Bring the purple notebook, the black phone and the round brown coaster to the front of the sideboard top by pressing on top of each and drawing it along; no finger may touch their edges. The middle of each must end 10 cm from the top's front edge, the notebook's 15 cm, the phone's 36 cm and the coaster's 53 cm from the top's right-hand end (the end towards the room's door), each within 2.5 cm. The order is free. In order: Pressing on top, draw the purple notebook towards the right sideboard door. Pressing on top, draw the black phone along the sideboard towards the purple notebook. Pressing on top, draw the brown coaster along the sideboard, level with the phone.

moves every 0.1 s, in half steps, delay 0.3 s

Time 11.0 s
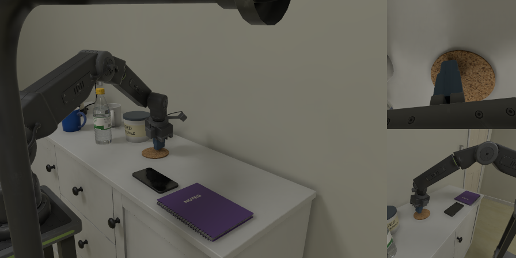C518 R469611527498596527570521432000

R476518477
R472518473
R471518470
R471518470
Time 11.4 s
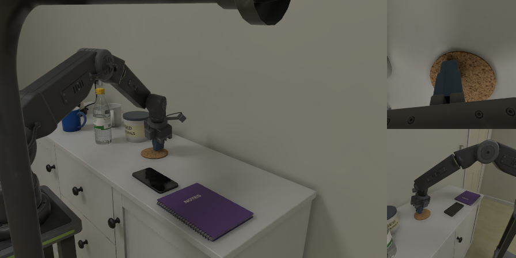C518 R467611525498596528570521432000

R470518472
R472518473
R472518473
R471518470
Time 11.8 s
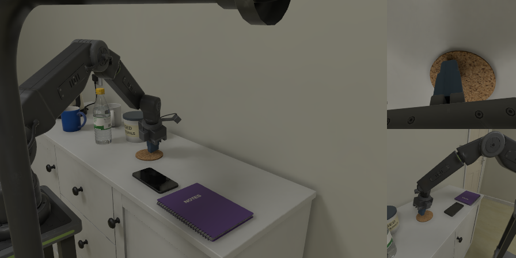C518 R462611521499596528571521432000

R471518470
R471518470
R472518473
R472518473
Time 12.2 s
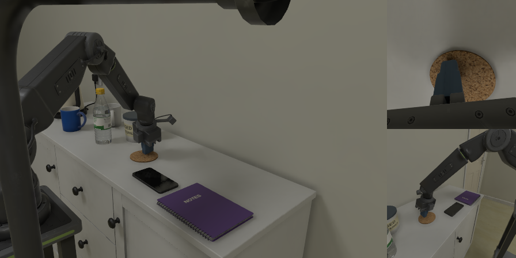C518 R458611516499596528571521432000

R471518470
R471518470
R471518470
R473518471
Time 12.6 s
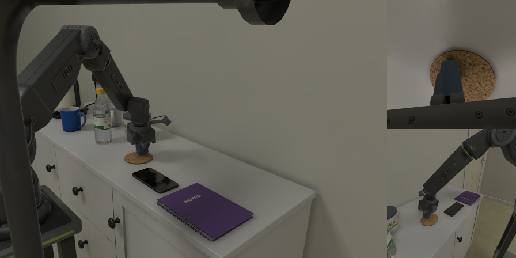C518 R454611512499596528571521432000

R471518470
R471518470
R471518470
R475518471
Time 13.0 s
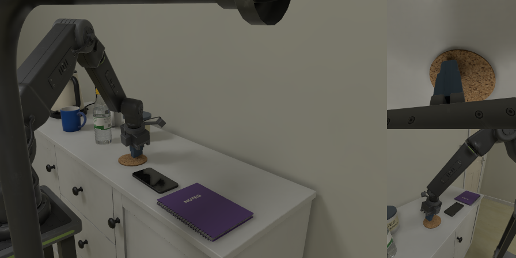C518 R450611509499596528571521432000

R476518473
R482518478
hold
hold
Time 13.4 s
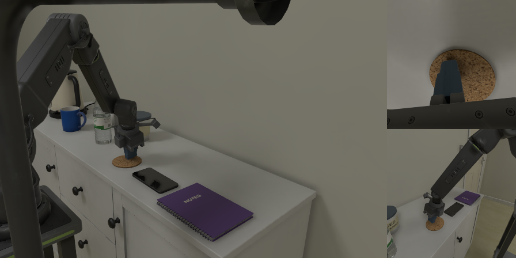C518 R446611505498596528570521432000

hold
R492494490
R492470488498500502540
R497434495500500500540
R497416491500500500540
